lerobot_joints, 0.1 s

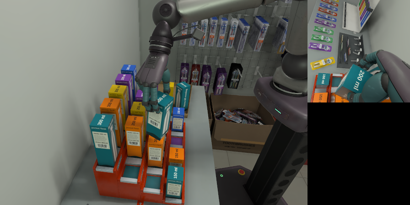R joints -24 37 -33 73 53 67 -64, 620 131 376, -17 4 -98, 68 73 -9, 47, tips 15 14 124, 24 77 126, 7 77 125, -10 42 56, -22 42 51. Torso joints 798. Base. Camera 731 596 721, -16 -80 -59, -98 18 1
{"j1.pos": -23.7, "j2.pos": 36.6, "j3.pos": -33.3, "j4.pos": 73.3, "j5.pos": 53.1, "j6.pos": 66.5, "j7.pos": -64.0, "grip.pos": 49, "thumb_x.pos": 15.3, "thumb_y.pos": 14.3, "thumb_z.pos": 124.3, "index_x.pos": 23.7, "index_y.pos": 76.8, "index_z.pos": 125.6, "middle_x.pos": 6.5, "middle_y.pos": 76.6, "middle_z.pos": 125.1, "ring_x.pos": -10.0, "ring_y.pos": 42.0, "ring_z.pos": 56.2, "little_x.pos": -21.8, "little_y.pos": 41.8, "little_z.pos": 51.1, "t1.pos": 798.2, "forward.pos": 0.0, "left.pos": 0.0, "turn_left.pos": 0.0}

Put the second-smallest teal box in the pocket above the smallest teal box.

{"j1.pos": -22.3, "j2.pos": 45.8, "j3.pos": -28.5, "j4.pos": 66.1, "j5.pos": 55.6, "j6.pos": 69.1, "j7.pos": -74.6, "grip.pos": 34, "thumb_x.pos": 16.1, "thumb_y.pos": 33.5, "thumb_z.pos": 121.2, "index_x.pos": 22.6, "index_y.pos": 65.8, "index_z.pos": 123.4, "middle_x.pos": 6.3, "middle_y.pos": 66.8, "middle_z.pos": 122.8, "ring_x.pos": -10.4, "ring_y.pos": 41.5, "ring_z.pos": 56.9, "little_x.pos": -21.4, "little_y.pos": 41.8, "little_z.pos": 50.9, "t1.pos": 798.7, "forward.pos": 0.0, "left.pos": 0.0, "turn_left.pos": 0.0}
